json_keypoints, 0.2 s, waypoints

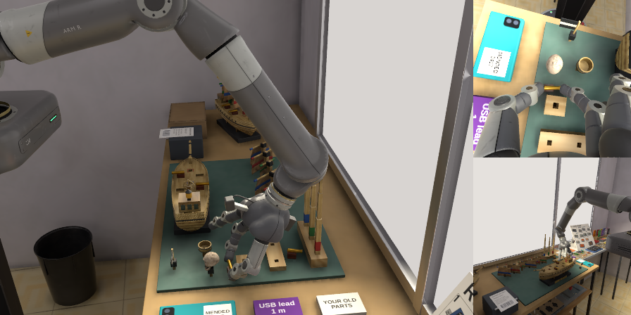R 548 -33 36, -52 -2 -85, -22 97 11, 28, tips 0 -27 176, 30 111 168, 0 24 178, -30 112 167. Base. Camera 598 -830 668, -4 90 -43, 100 3 -3
{"arm": {"points": [611.3, -30.5, 137.8, 553.7, -56.3, 32.9, 543.0, -9.3, 38.5], "thumb": [0.0, -27.3, 175.6], "index": [30.3, 110.7, 168.2], "middle": [0.0, 24.5, 177.6], "ring": [-30.3, 111.9, 167.2]}, "base": [0.0, 0.0, 0.000]}

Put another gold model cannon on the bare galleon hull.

{"arm": {"points": [611.4, -30.5, 141.7, 552.2, -49.4, 37.6, 544.6, -16.1, 41.6], "thumb": [0.0, -15.7, 171.8], "index": [30.3, 105.2, 172.2], "middle": [0.0, 6.9, 172.0], "ring": [-30.3, 103.9, 172.2]}, "base": [0.6, 0.0, 0.000]}
